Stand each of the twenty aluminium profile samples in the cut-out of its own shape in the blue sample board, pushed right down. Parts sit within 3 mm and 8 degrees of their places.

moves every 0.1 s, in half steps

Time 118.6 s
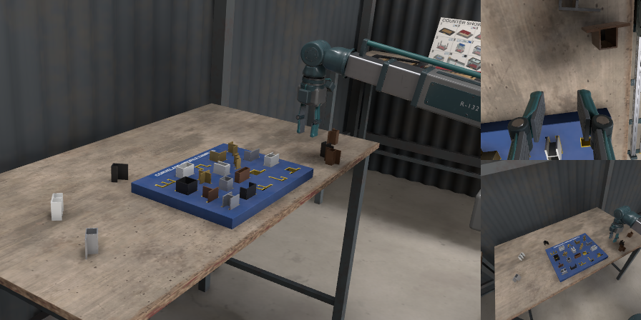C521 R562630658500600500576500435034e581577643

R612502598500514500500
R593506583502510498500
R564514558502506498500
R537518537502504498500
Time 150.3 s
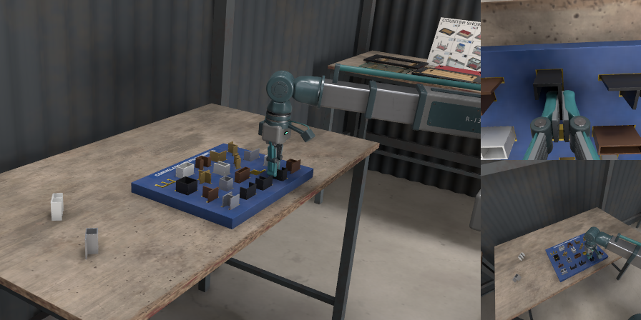C521 R532644605500600500445500417002e557588601

hold
hold
R500502500500500500510
R500502500500500500508
hold
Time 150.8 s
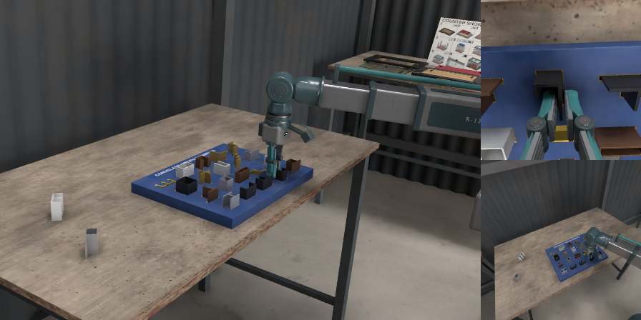C521 R532644605500600500445500417014e557589601

hold
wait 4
R500486500
R498468500
R492438496500502500500
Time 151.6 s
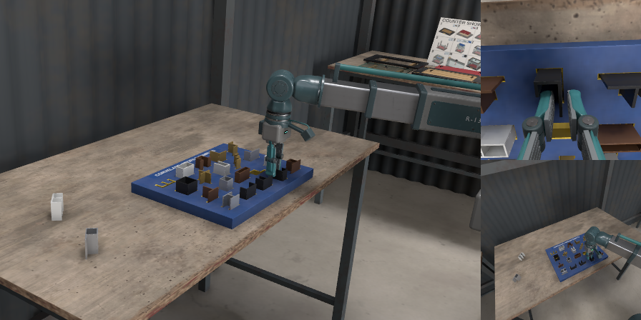C521 R532642605500600500445500417014e556587601

R478420487500506500500
R443434464500516500500
R406462439500526500511
R379488424500536500500
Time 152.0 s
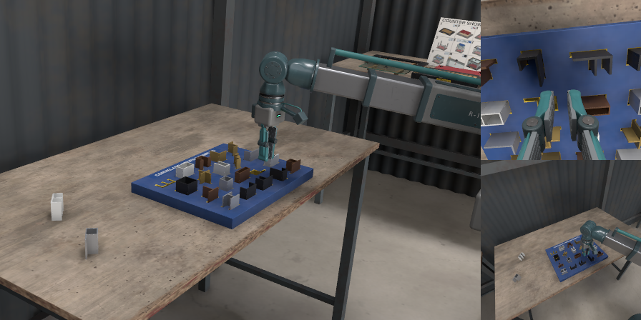C521 R526631601500600500440500420014e548577596

R371498419500544500523
R371500419500550500500
R371500421500552500500
R371500419500552500500
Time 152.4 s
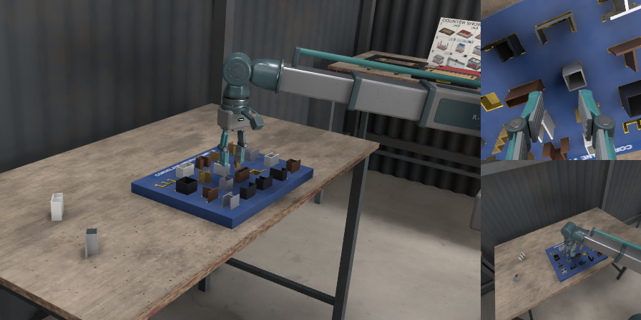C521 R501631585500600501418501442037e525576584

R371500419498550500500
R373500421498548502500
R377502422500544502500
R391504432500536502500
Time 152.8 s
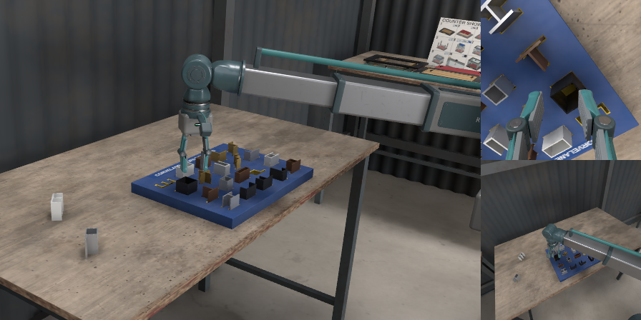C521 R478631571500600500405501469037e503576572

R410506443500526500500
R443514464
R471518481498506500500
R490516492
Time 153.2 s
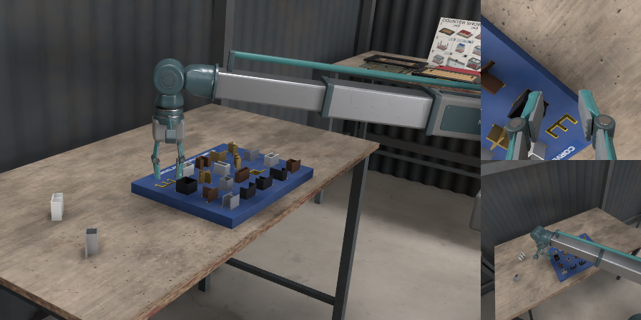C521 R466632563501600501402501480037e491578564

R498508498500502502500
hold
hold
hold
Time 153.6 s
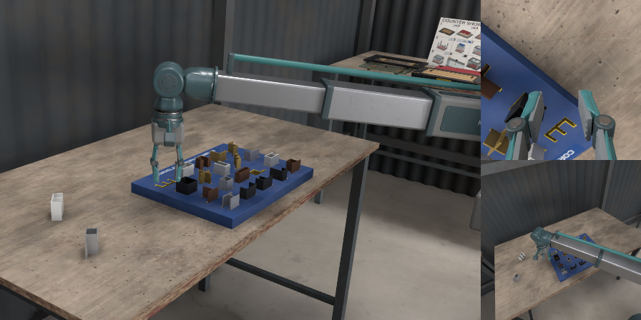C521 R466634563500600500402500481037e491579564

B500501500
B500507500
B500519500
B500532500
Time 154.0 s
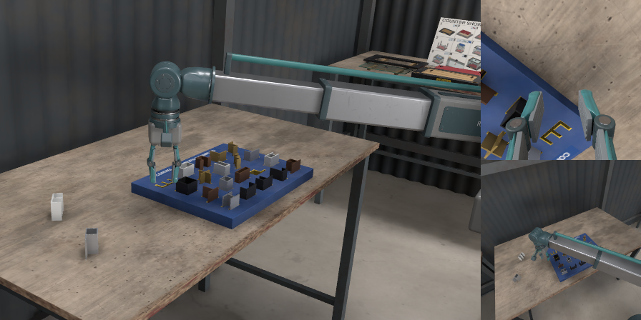C521 R464633561500600500402500481037e489579561

B500544500
B500554500
B500560500
B499563500
